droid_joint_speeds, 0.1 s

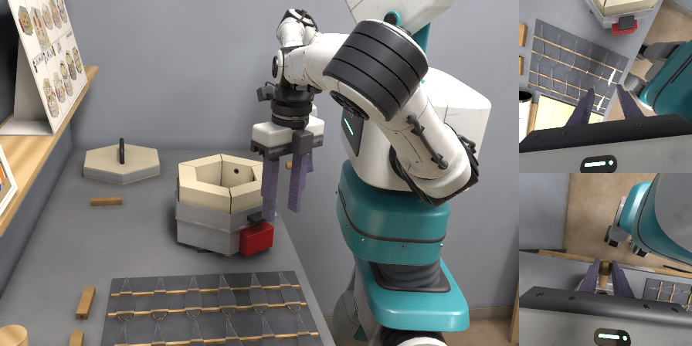R joints 121 49 -100 143 -56 85 79, 204 -175 1039, -20 -5 -98, -19 98 -1, 27. L joints 138 41 -111 134 -55 76 32, 278 141 1078, 0 0 -100, -77 -64 0, 53. Torso joints 391. Base. Camera 342 937 1493, -2 -92 -40, -100 -1 7

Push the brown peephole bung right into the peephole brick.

[-0.30, -0.19, -0.23, -0.21, -0.44, -0.14, -0.06, 0.86, 0.00, 0.05, -0.01, 0.03, -0.01, 0.00, -0.01, 0.59, 0.001, 0.000, 0.000, 0.00]
